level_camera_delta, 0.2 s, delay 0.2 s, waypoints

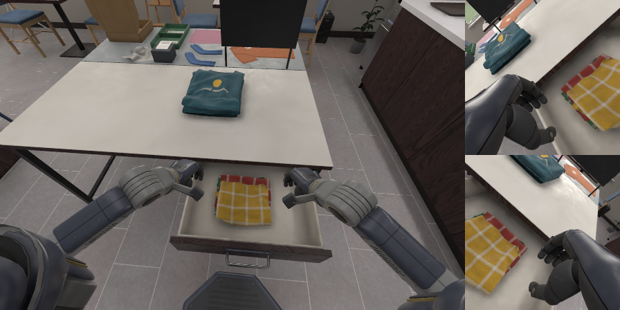R 181 548 278, -8 100 6, -12 -7 99, 41, tips 15 19 124, 21 75 125, 4 75 125, -13 75 122, -28 77 109. L -119 549 304, 9 99 4, -28 7 -96, 40, tips 15 -19 124, 21 -75 125, 4 -75 125, -13 -75 122, -28 -77 110. Base. Head 5 52. Camera 1430, 0 79 61, 100 0 0

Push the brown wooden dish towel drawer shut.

R499498495500499500499t500500500i500500500m500500500r500500500l500500500 L500498495500500500500t500500500i500500500m500500500r500500500l500500500 B416500501
